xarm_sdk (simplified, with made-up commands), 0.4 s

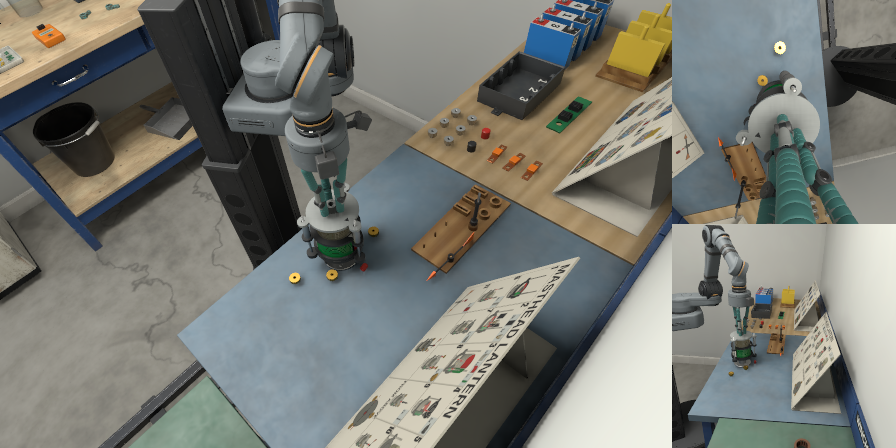R 285 -328 1017, 0 0 -100, -100 1 0, 20. Base. Camera 512 -845 1667, -25 57 -78, 96 25 -12
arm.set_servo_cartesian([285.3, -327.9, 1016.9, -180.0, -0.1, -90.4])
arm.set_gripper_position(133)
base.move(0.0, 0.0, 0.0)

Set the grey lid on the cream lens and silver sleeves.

arm.set_servo_cartesian([285.1, -327.7, 1014.9, -179.9, -0.1, -90.4])
arm.set_gripper_position(213)
